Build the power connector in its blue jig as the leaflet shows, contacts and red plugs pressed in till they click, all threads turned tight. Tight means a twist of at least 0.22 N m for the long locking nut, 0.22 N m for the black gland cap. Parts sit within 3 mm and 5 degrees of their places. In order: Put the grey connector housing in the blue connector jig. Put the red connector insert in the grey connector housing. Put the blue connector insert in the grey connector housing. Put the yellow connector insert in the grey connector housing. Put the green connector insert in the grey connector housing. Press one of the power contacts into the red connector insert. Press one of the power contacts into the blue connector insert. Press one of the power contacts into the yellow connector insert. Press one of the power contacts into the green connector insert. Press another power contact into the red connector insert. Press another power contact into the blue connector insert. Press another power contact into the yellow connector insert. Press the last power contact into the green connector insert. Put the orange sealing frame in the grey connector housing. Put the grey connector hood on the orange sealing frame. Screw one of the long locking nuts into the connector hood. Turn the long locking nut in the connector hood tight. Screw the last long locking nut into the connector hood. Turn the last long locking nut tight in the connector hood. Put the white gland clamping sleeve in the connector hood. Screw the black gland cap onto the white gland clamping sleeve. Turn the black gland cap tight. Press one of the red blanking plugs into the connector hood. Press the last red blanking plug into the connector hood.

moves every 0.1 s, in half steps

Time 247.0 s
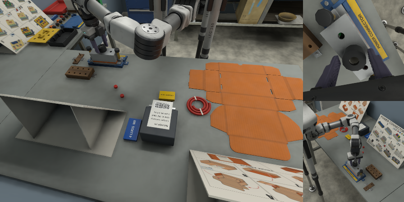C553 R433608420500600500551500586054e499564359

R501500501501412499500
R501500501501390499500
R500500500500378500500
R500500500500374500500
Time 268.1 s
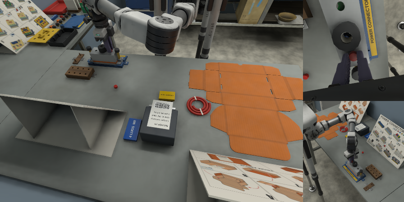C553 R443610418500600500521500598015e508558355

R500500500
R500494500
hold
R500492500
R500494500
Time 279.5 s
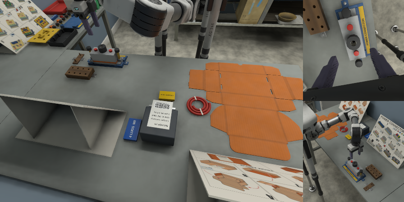C553 R434581420500600502522498598068e501546362

R573450481496500499540
R554462487497500500540
R538476491497500500540
R518490495
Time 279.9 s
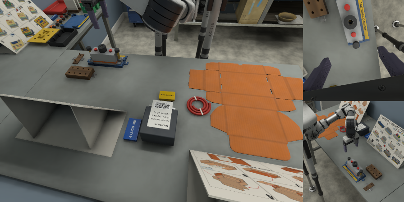C553 R446573417499600500522500598099e510542359

hold
R500500500
hold
hold
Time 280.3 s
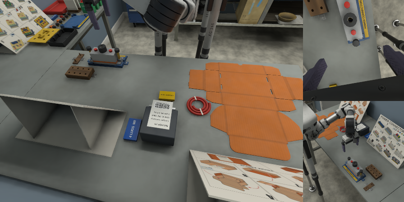C553 R447572417500600500522500598110e511542359

hold
hold
hold
hold
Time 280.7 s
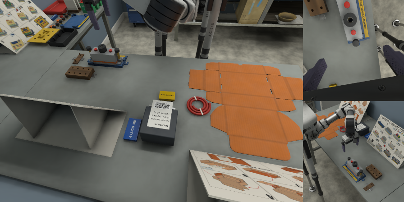C553 R447572417500600500522500598110e511542359

done
